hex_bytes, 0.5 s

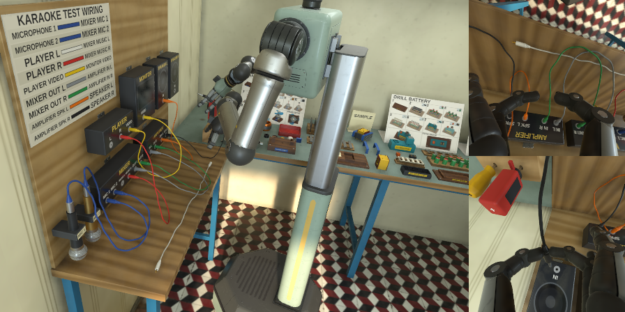R -78 541 1550, -63 70 34, -17 31 -94, 6, tips 0 -14 129, 23 77 146, 0 10 132, -23 77 146. L -51 672 1311, -38 93 2, 2 3 -100, 20, tips 0 20 129, 23 -102 129, 0 -18 130, -23 -103 129. Base. Camera 821, 4 48 88, 100 -9 0

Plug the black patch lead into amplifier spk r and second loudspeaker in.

7278DB7FA6C995D90DFFF8008617AD80080E7F2800760760800800800811A047CB74E7AE6FCD66800800800800800800800800800800800800800800800
